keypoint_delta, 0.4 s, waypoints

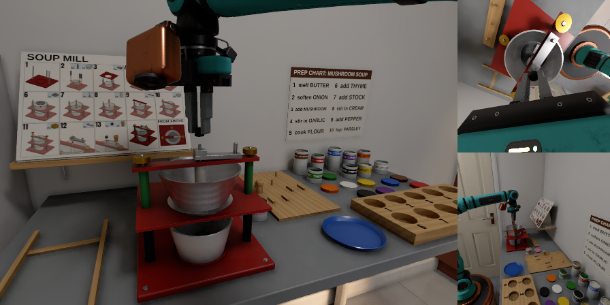R -54 74 455, 0 100 0, 90 0 -44, 17. Base. Camera 353, 0 26 97, 100 -1 0

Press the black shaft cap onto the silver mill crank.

R500508500515499492485499507 B500500500
